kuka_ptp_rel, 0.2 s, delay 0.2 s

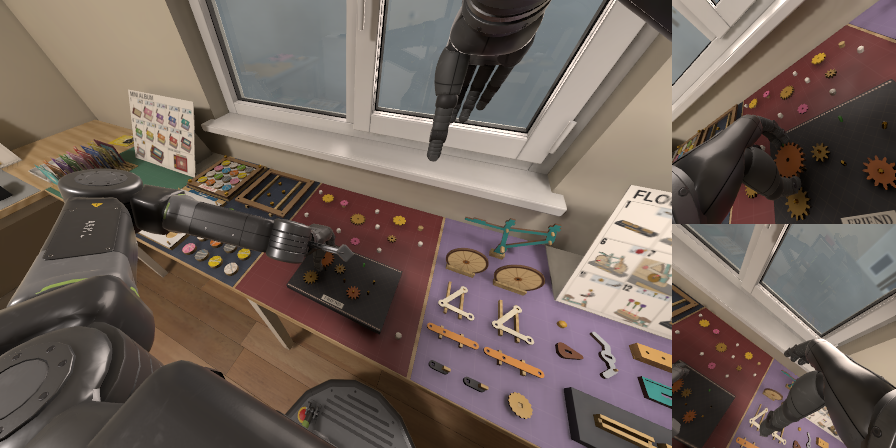R joints 116 9 -65 93 75 -113 77, 436 28 432, 0 0 -100, 100 0 0, 96, tips 15 -12 123, 21 106 124, 4 106 125, -13 107 122, -28 104 102. L joints 86 61 -105 134 32 -74 92, 406 218 63, 1 0 -100, -99 -11 -1, 52, tips 15 -12 124, 24 -79 125, 6 -80 126, -9 -41 61, -21 -40 55. Torso joints 250. Camera 106 35 575, 61 29 -74, 40 -92 -3

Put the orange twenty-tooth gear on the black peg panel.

L: PTP_REL {A1 -0.38, A2 -0.05, A3 -0.14, A4 0.00, A5 -0.51, A6 0.02, A7 0.23}
L: GRIP(37.8)
